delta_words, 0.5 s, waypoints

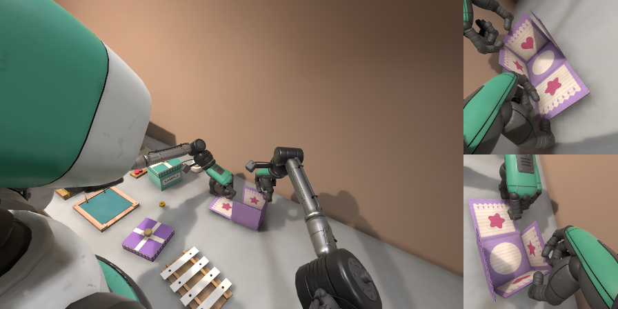R 137 535 565, 4 98 -17, -28 18 94, 15, tips 17 25 106, 17 67 107, 6 44 74, -10 41 66, -21 39 60. L -1 616 636, 10 99 -6, -90 12 42, 19, tips 18 -22 108, 17 -69 108, 6 -43 74, -10 -40 66, -21 -39 60. Base. Camera 628, 3 54 84, 100 -6 0

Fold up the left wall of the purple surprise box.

R right 1 down 7 near 2 tipnear 1 open 3t500500500i498507503m500500501r500500500l501500499 L right 24 up 47 near 11 tipnear 2 tipright 6 close 4t499497498i500500500m500500500r500500500l500500500 B500500500
